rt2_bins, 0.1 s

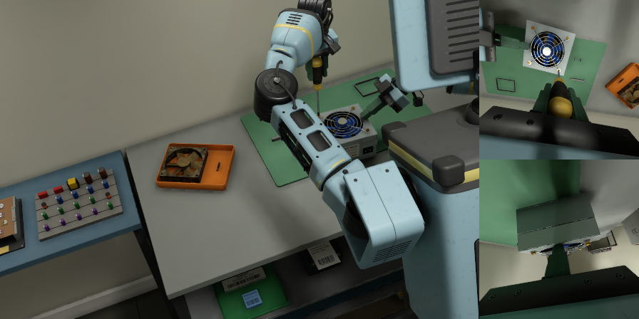R 554 22 113, 2 81 -59, -100 2 0, 0. L 607 150 268, 0 -1 -100, 0 100 -1, 31. Base. Camera -572 575 1235, 69 -10 -71, -26 -96 -13

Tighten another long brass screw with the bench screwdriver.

0 128 128 128 128 128 128 255 128 127 129 128 128 172 255 128 128 128
